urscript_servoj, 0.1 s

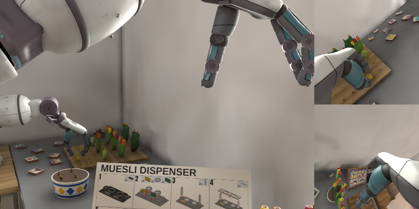R joints 71 69 -32 92 47 -91 42, 697 -651 560, 8 -6 -99, 80 -59 10, 119, tips 21 -14 152, 30 130 154, 6 130 155. L joints 2 45 4 104 44 -58 1, 560 488 61, 0 0 -100, -99 10 0, 31, tips 22 -32 154, 33 -84 155, 10 -83 155. Torso joints 558. Camera 363 -1115 629, 34 92 -21, 94 -35 1
servoj([1.2335, 1.1967, -0.5517, 1.6022, 0.8197, -1.5906, 0.7338]) # right
rq_move(0) # right
set_thumb([0.021, -0.014, 0.152]) # right
set_index([0.030, 0.130, 0.154]) # right
set_middle([0.006, 0.130, 0.155]) # right
servoj([0.0328, 0.7780, 0.0652, 1.8113, 0.7638, -1.0121, 0.0238]) # left
rq_move(188) # left
set_thumb([0.022, -0.032, 0.154]) # left
set_index([0.033, -0.084, 0.155]) # left
set_middle([0.010, -0.083, 0.155]) # left
set_torso([0.558])

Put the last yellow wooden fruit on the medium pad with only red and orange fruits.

servoj([0.0323, 0.7650, 0.0565, 1.7945, 0.7492, -0.9941, 0.0227]) # left
rq_move(211) # left
set_thumb([0.022, -0.038, 0.154]) # left
set_index([0.033, -0.079, 0.155]) # left
set_middle([0.010, -0.077, 0.155]) # left
